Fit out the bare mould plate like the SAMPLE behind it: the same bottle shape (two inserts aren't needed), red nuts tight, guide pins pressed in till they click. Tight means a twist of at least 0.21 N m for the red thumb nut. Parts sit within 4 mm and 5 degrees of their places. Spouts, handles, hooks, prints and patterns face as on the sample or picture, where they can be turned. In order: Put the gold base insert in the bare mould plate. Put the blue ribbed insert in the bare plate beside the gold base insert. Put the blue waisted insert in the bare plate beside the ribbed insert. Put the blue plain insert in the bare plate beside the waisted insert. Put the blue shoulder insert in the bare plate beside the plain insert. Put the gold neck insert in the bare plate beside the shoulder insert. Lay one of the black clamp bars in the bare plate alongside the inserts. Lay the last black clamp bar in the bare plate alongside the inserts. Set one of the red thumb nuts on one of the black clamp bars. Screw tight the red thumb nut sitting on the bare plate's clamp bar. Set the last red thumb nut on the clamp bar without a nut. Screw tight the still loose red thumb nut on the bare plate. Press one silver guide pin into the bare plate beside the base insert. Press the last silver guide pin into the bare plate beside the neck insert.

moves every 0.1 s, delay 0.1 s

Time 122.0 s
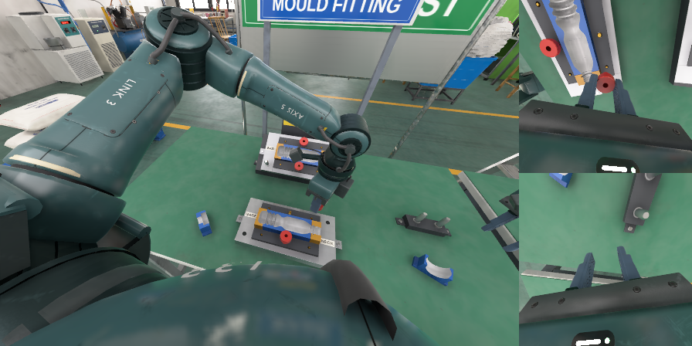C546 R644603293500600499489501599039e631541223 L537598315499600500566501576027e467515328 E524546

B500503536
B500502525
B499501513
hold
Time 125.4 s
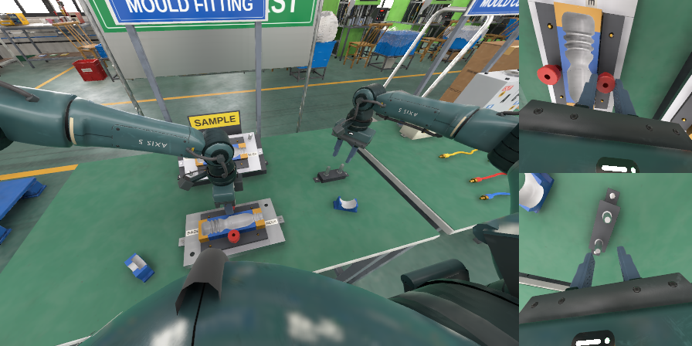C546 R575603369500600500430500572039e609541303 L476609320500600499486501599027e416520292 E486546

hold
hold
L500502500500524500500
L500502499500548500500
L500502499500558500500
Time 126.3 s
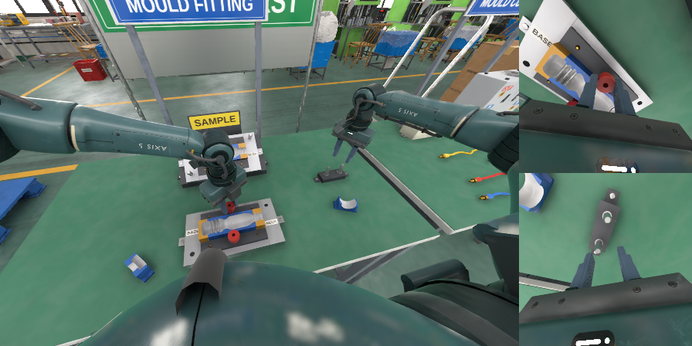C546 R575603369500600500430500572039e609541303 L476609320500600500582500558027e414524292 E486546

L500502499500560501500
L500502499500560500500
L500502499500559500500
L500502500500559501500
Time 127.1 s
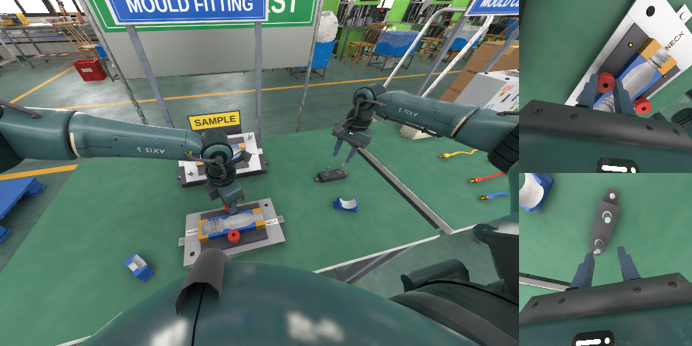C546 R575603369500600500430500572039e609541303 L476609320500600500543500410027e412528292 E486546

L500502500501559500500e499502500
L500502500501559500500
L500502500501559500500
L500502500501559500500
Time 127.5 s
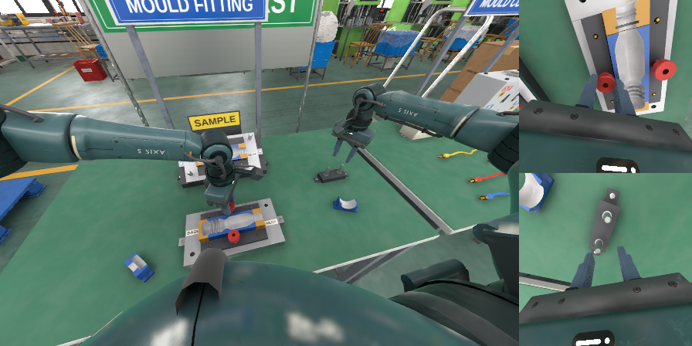C546 R575603369500600500430500572039e609541303 L476609320501600499458500409027e412530292 E486546

L500502500501560500500
L500502500501560500500
L500502500501559500500e500501500
L500502500501559500500
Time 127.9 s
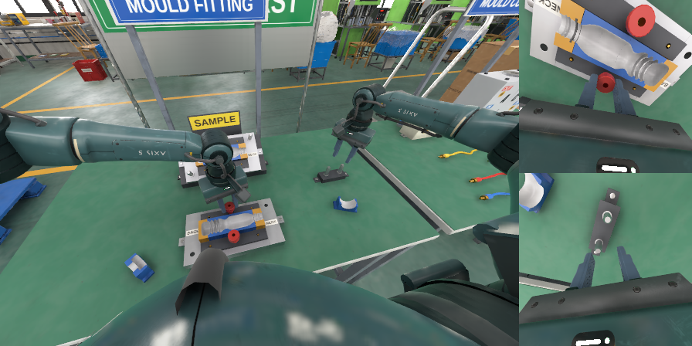C546 R575603369500600500430500572039e609541303 L476609320500600499403500474027e411531292 E486546

L500502500500559500500
L500502500500559500500
L500502500500557500500
L500502500500545500500
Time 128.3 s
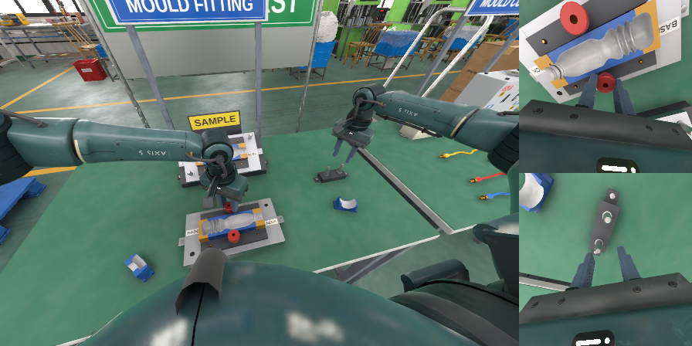C546 R575603369500600500430500572039e609541303 L476609320500600499418501557027e411532292 E486546

L500502500500530500500
L500502500500516500500
hold
hold
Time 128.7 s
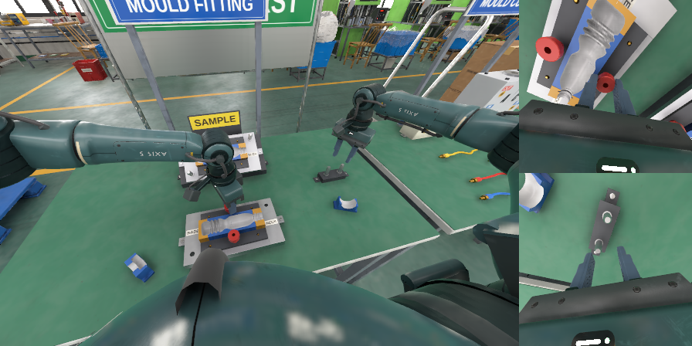C546 R575603369500600500430500572039e609541303 L476609320500600499444501583027e411533292 E486546

L500500500
hold
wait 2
L500500500500500500510
L500500500500500500509
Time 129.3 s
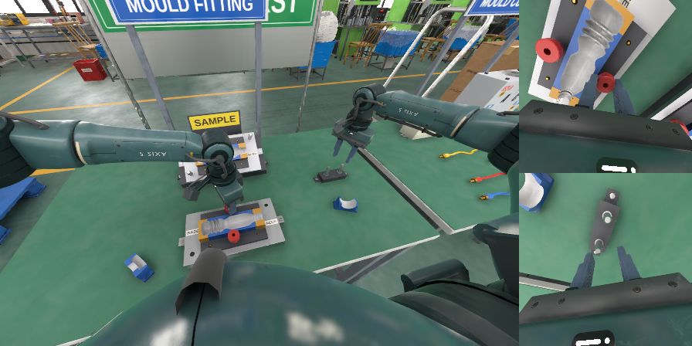C546 R575603369500600500430500572039e609541303 L476609320500600499445501583031e411533292 E486546

hold
hold
L500500500500498500500
L500501500500480500500
L500502500500457500500
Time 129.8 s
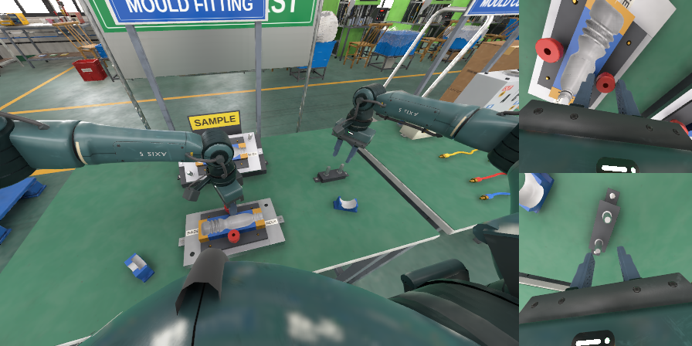C546 R575603369500600500430500572039e609541303 L476609320500600499441501581036e411533292 E486546

L500501500500444500500
L500500500500441500500
L500500500500441499500e501495500
L500500500500441499500
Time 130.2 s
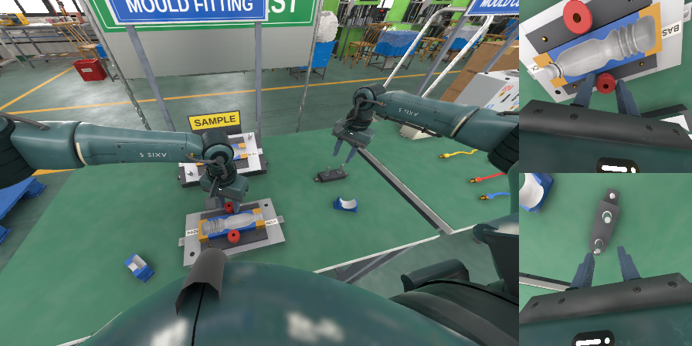C546 R575603369500600500430500572039e609541303 L477610320500600499401500512036e411532292 E486546

L499500500500441500500
L500500500500441500500
L500500500500440500500
L500500499500440499500
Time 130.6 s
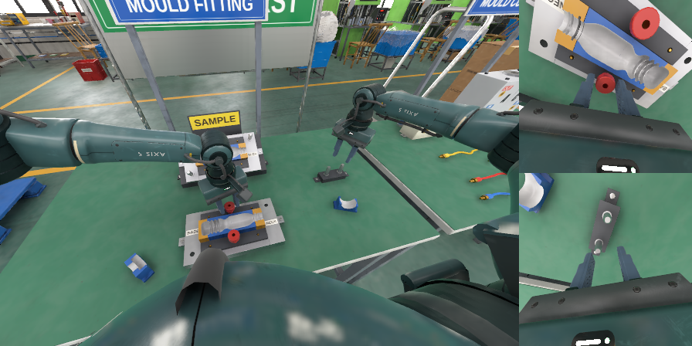C546 R575603369500600500430500572039e609541303 L476610320500600500428500431036e411531292 E486546

L500500499500441499500
L500500500500441500500e501495500
L500500500500440500500
L500500500500440500500
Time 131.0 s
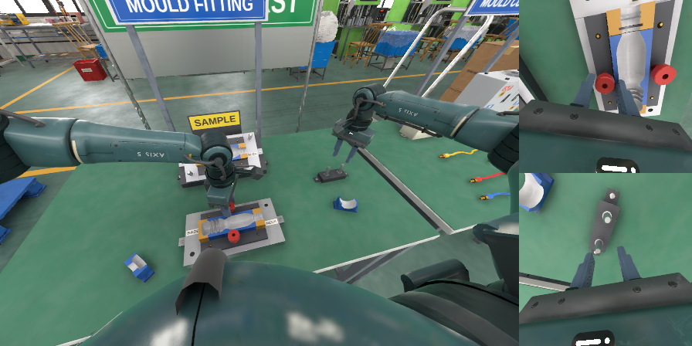C546 R575603369500600500430500572039e609541303 L476610320500600501508501400036e411530292 E486546

L500501499500441499500e501497500
L500500500500441499500
L501500500499441500500
L501500500499440500500
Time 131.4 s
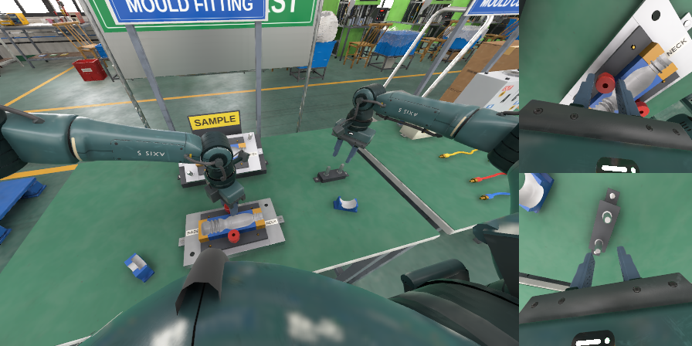C546 R575603369500600500430500572039e609541303 L476610320500600501582501443036e412529292 E486546

L500500500500440500500e502494500
L500500500500441500500
L500500500500441500500
L500500500500441500500
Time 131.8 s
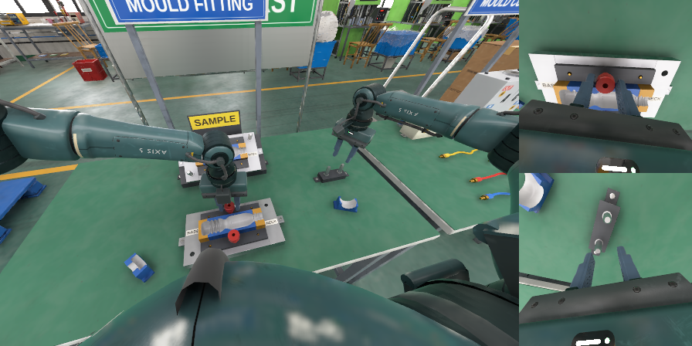C546 R575603369500600500430500572039e609541303 L477610320499600500596501528036e413527292 E486546

L500500500500441500500
L500500500500441500500e503493500
L500500501500452500500
L500500501500467500486
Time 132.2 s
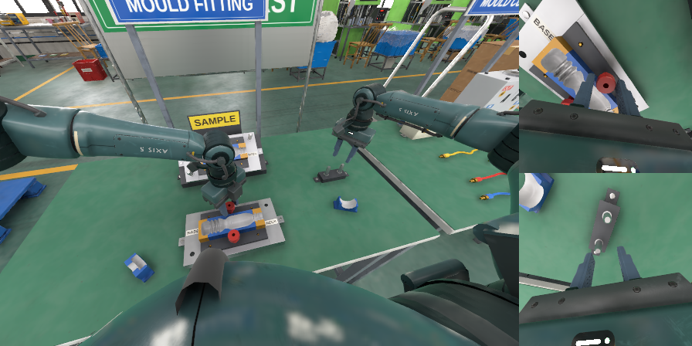C546 R575603369500600500430500572039e609541303 L476610320499600500541501591036e414525292 E486546

L500500500500482500500
hold
hold
hold
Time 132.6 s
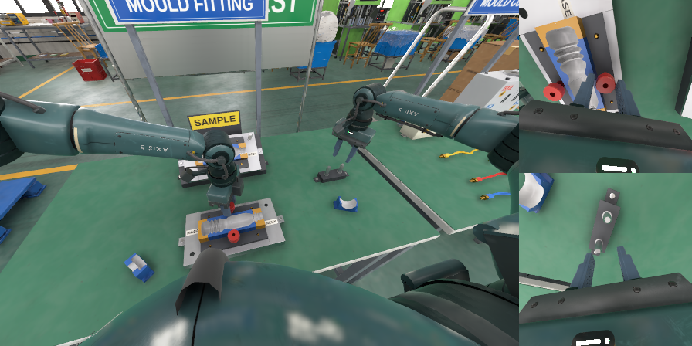C546 R575603369500600500430500572039e609541303 L477610320499600499520501598036e415525292 E486546

hold
hold
hold
L500500500500502500494
L500500500500520500500
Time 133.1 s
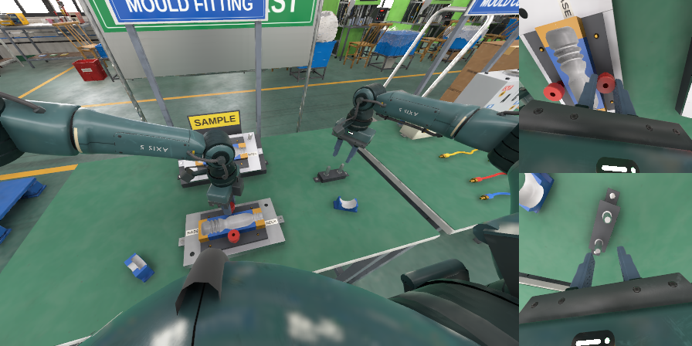C546 R575603369500600500430500572039e609541303 L477610320499600499520501598027e415525292 E486546

L500500500500543500500
L500500499500556500500
L500500500500559500500
L500500500500560500500
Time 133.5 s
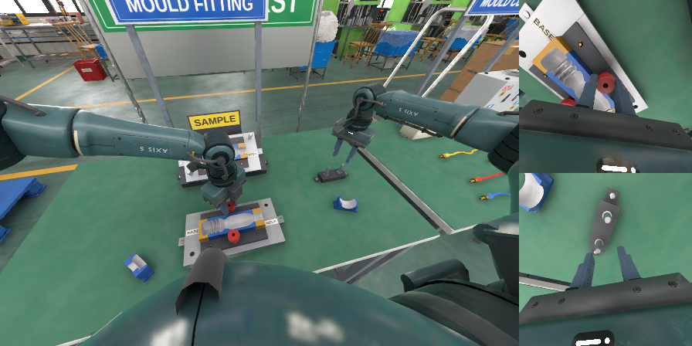C546 R575603369500600500430500572039e609541303 L477610320499600500575501567027e413527292 E486546

L500500500500560500500e499502500
L500500500500560500500
L500500500501560500500
L500500500501559500500
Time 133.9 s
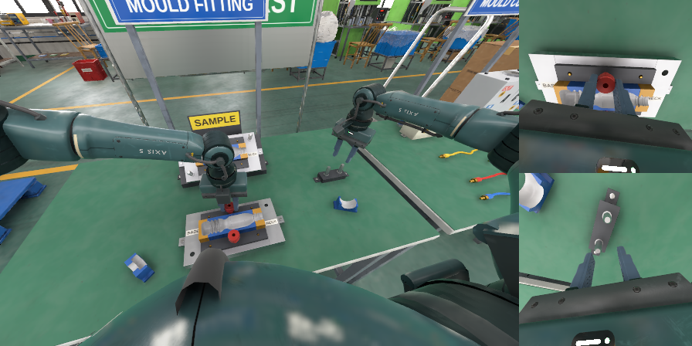C546 R575603369500600500430500572039e609541303 L476610320500600500599500484027e412529292 E486546

L500500500500559500500
L500500500500560500500e500501500
L500500500501560500500
L501500500501560500500
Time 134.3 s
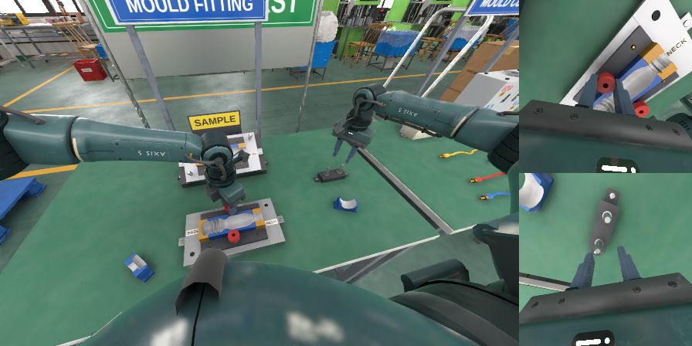C546 R575603369500600500430500572039e609541303 L476610320500600500550500413027e411530292 E486546

L501500500501560500500
L501500500501560500500
L501500500501560500500
L501500500501560500500e500500500
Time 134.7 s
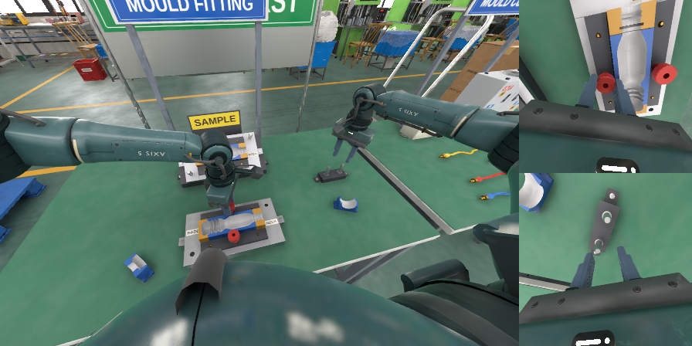C546 R575603369500600500430500572039e609541303 L476610320500600500464500407027e411532291 E486546

L501500500501560500500
L501500499501560500500
L501500499500559500500
L501500499500559500500
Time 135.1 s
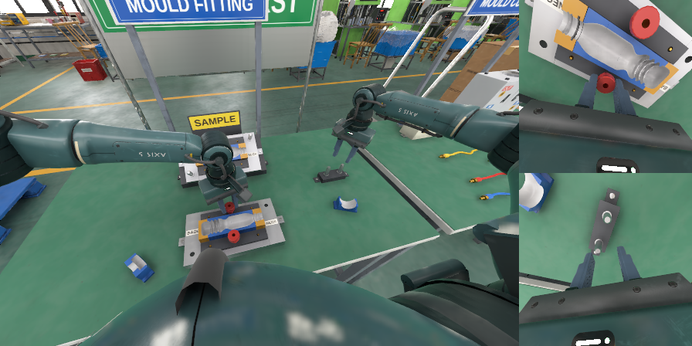C546 R575603369500600500430500572039e609541303 L476610320500600500405500470027e411532292 E486546

L501500499500560500500
L501500499500560500500e500500500
L500500499500559500500
L500500499500548500500
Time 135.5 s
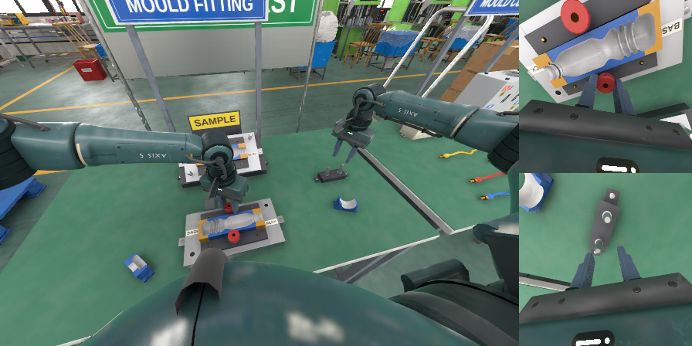C546 R575603369500600500430500572039e609541303 L477610320500600499416501555027e411533292 E486546

L500500499500534500500
L500500499500518500500
L500500499500507500500
hold
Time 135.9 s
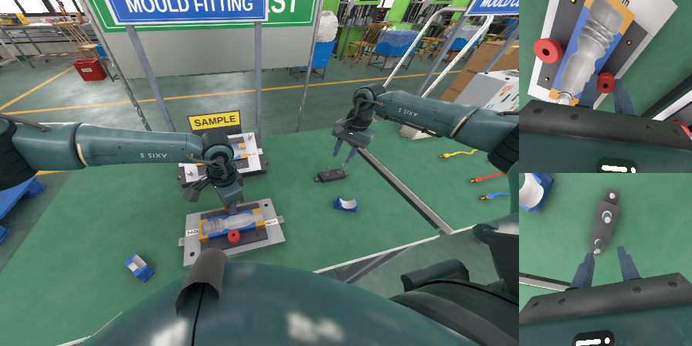C546 R575603369500600500430500572039e609541303 L477610320500600499446501584027e411534292 E486546

hold
L500500500500499500510
L500500500500499500509
hold
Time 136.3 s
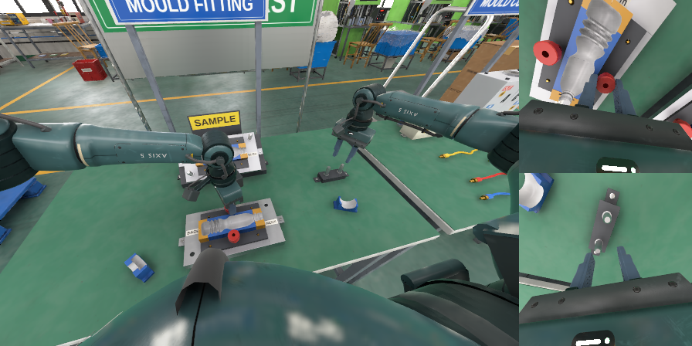C546 R575603369500600500430500572039e609541303 L477610320500600499447501585036e411534292 E486546

hold
L500500500500491500500
L500500500500468500500
L500500500500449500500e501495500
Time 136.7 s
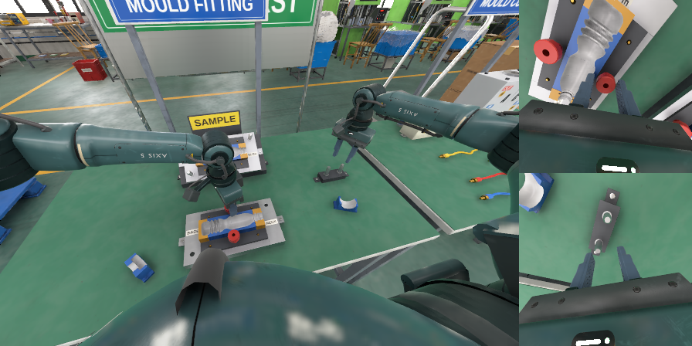C546 R575603369500600500430500572039e609541303 L477610320500600499438501578036e411534292 E486546

L499500500500442500500
L499500500500441500500
L499500500500440500500
L500500500500440500500
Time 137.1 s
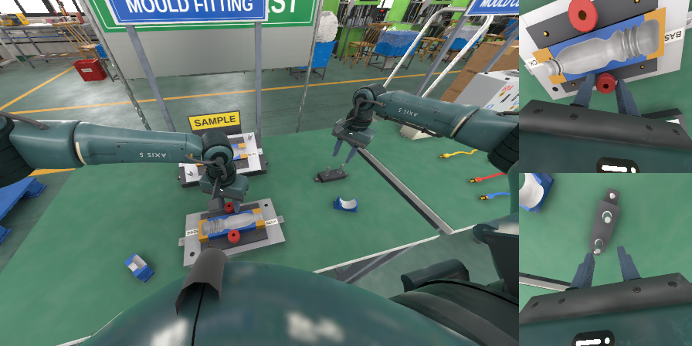C546 R575603369500600500430500572039e609541303 L476610320500600500400500504036e411532292 E486546

L500500500500441499500
L500500500500441499500e501496500
L500500500500440499500
L500500499500440500500
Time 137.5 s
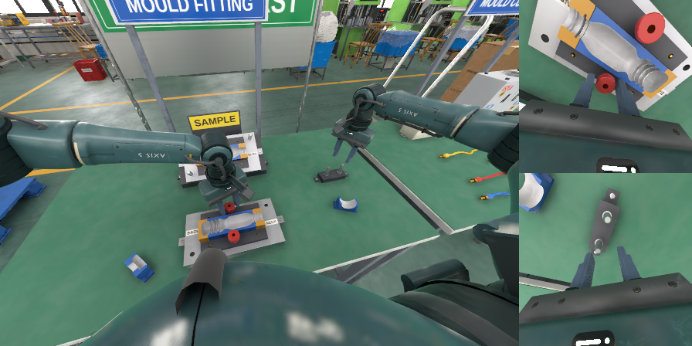C546 R575603369500600500430500572039e609541303 L476610320501600500434501425036e411531292 E486546

L500500499499441500500
L500500500500441499500
L500500500500441499500e501496500
L500500500500440500500
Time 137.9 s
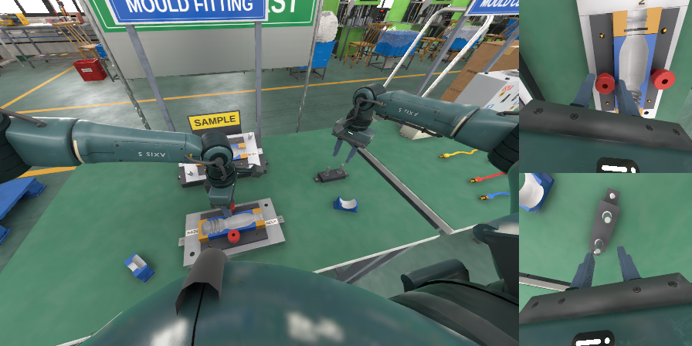C546 R575603369500600500430500572039e609541303 L476610320501600501516501401036e411530292 E486546

L500500500500440500500
L500500499500441500500
L500500499500441499500e504495501
L501500500500441499500
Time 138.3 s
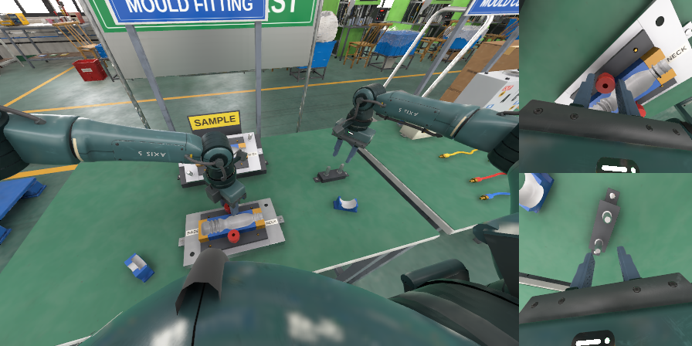C546 R575603369500600500430500572039e609541303 L476610320500600501587501450036e412529292 E486546

L501500500500440500500
L500500500499440500500
L500500500500441500500
L500500501500441500500e502495500
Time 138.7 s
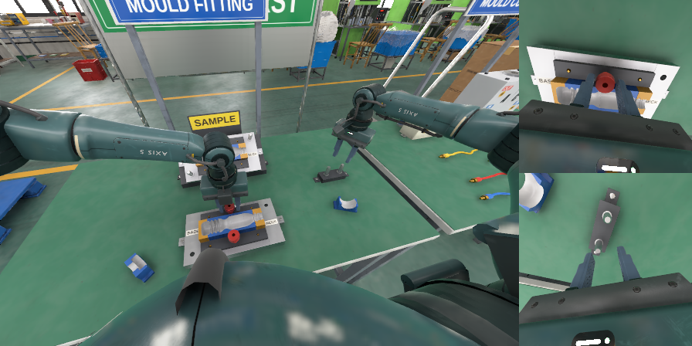C546 R575603369500600500430500572039e609541303 L476610320499600500593501536036e413528292 E486546

L500500500500441499500
L500500500500446499500
L500500500500459500500
L500500501500475500486
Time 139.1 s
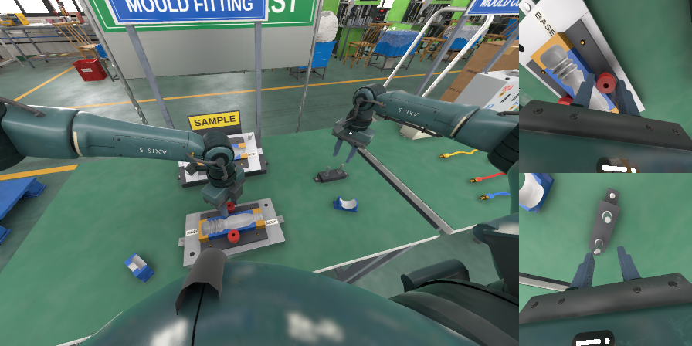C546 R575603369500600500430500572039e609541303 L477610320500600500538500593036e414526292 E486546

L500500500500489500500
L500500500
hold
L500500500500509500500
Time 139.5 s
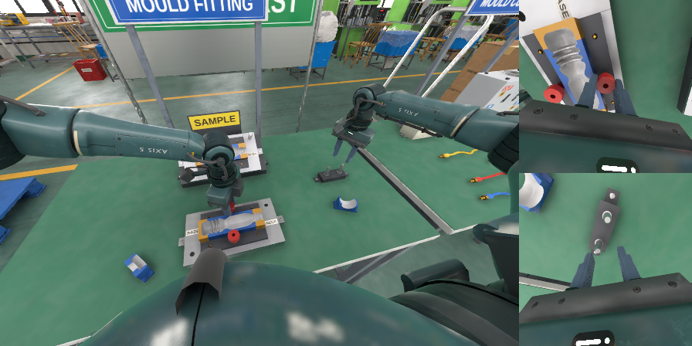C546 R575603369500600500430500572039e609541303 L477610320499600500523500597027e414526292 E486546

L500500499500532500494
L500500499500551500500e500500500
L500500499500558501500
L500500499500559501500
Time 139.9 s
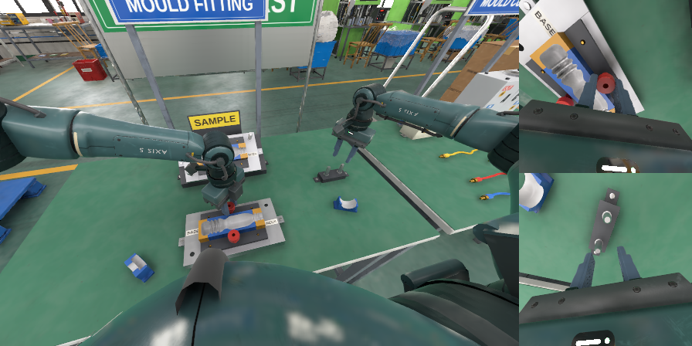C546 R575603369500600500430500572039e609541303 L477610320500600500569500573027e414526292 E486546

L500500500500560501500
L500500500500560501500
L500500500500559501500
L500500500500559501500
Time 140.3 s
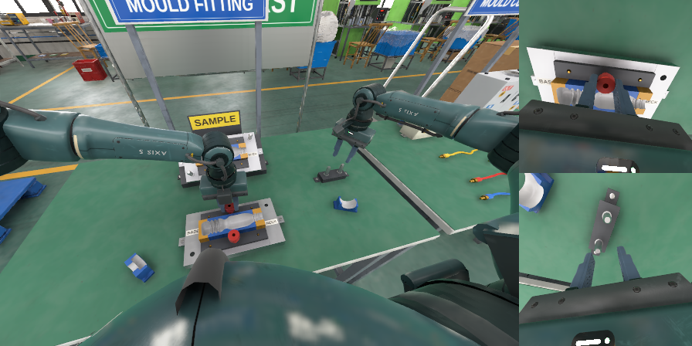C546 R575603369500600500430500572039e609541303 L476610320500600500600500493027e412529292 E486546

L500500500501560501500
L500500500501560501500e500500500
L501500500501559501500
L501500500501559500500
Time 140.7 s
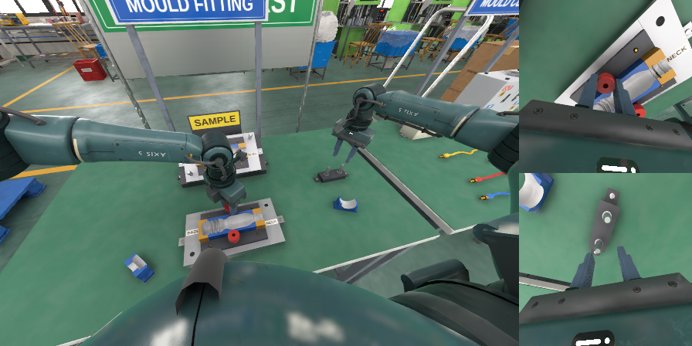C546 R575603369500600500430500572039e609541303 L476610320500600500558500418027e412530292 E486546

L501500500501560500500
L501500500501560500500
L501500500501559500500
L501500500501559500500e500500500
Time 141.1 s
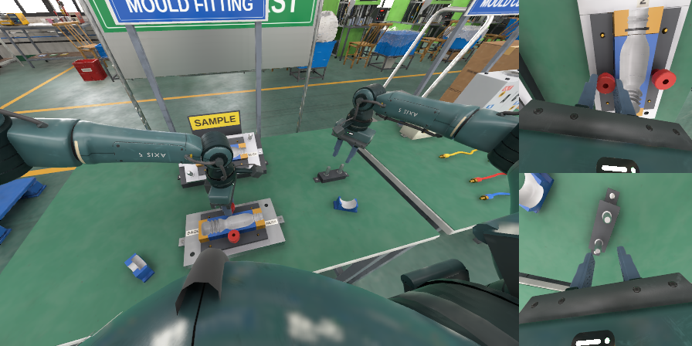C546 R575603369500600500430500572039e609541303 L476611320500600500473500404027e411532292 E486546

L501500500501560500500
L501500500501560500500
L501500499500560500500
L501500499500559500500
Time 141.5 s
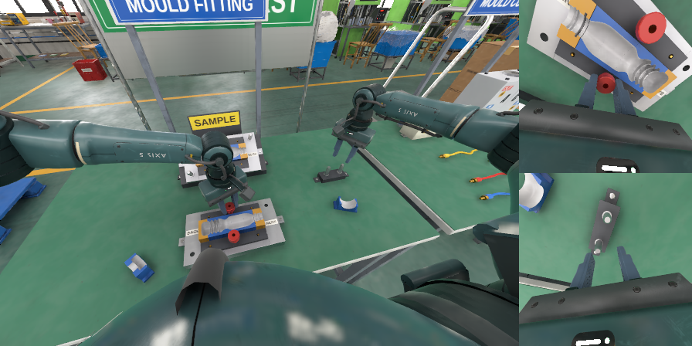C546 R575603369500600500430500572039e609541303 L476611320500600500408500460027e411533292 E486546

L501500499500559500500
L501500499500560500500e500500500
L501500499500560500500
L501500499500554500500
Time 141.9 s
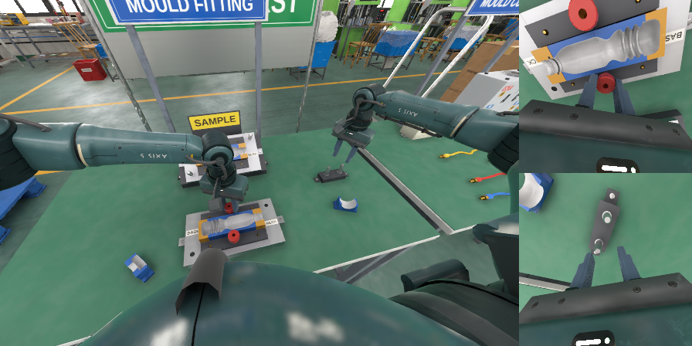C546 R575603369500600500430500572039e609541303 L476611320500600499411501546027e411533292 E486546

L501500499500540500500
L500500499500525500500
L500500499500512500500
hold
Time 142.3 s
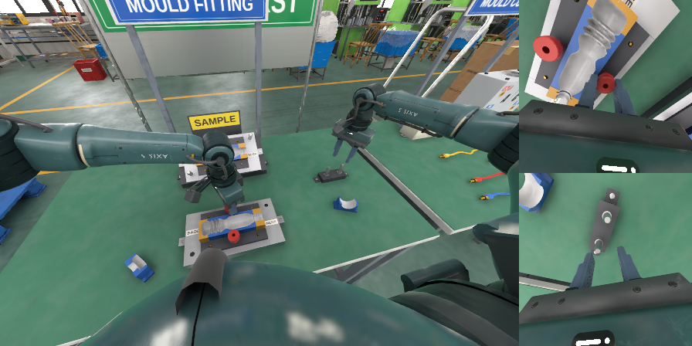C546 R575603369500600500430500572039e609541303 L477611320500600499446501584027e411534292 E486546

hold
L500500500500499500510
L500500500500499500509
hold
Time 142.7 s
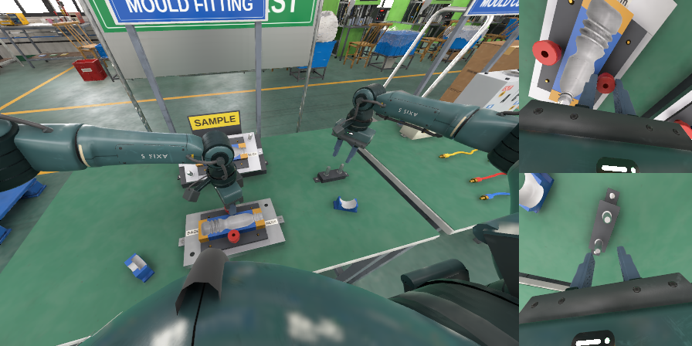C546 R575603369500600500430500572039e609541303 L477611320500600499447501585032e411534292 E486546

L500500500
L500500500500498500500
L500500500500480500500
L500500500500457500500e501495500
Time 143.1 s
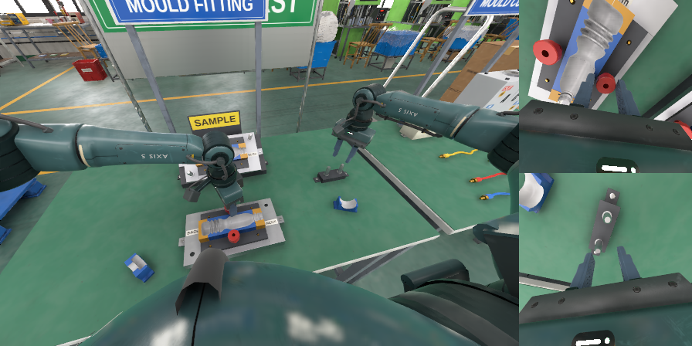C546 R575603369500600500430500572039e609541303 L477611320500600499443501582036e411534292 E486546

L500500500500444500500
L500499500500441500500
L499500500500440500500
L499500500500440500500
